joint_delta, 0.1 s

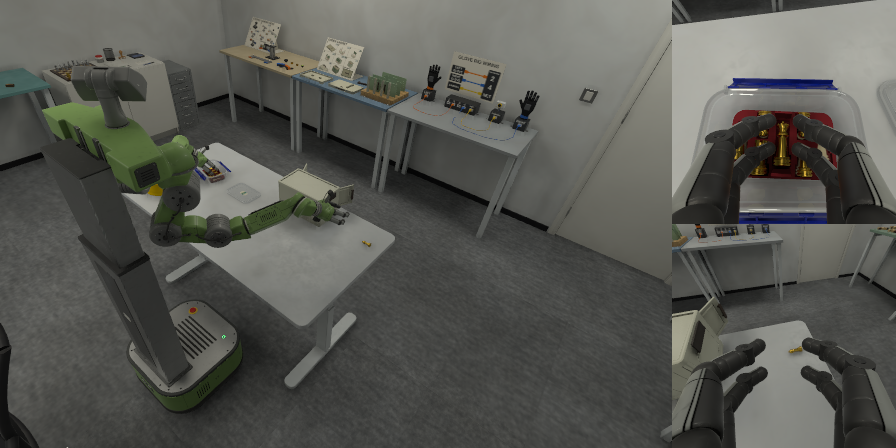R joints 36 -28 90 48 40 -66 83, 600 -473 233, 82 -20 -54, -24 -97 0, 40, tips 18 -28 147, 18 28 146, -18 28 147, -18 -28 146. L joints 36 8 55 27 52 -79 58, 629 451 42, 57 -14 -81, -23 -97 0, 18, tips 18 17 147, 18 -17 147, -18 -17 146, -18 17 147. Torso joints 656. Base. Camera -417 -1158 1202, 63 44 -64, 61 -79 6

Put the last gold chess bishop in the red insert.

L500498501501500499500499t500499500i500500500m500500500r500500500 B500500500
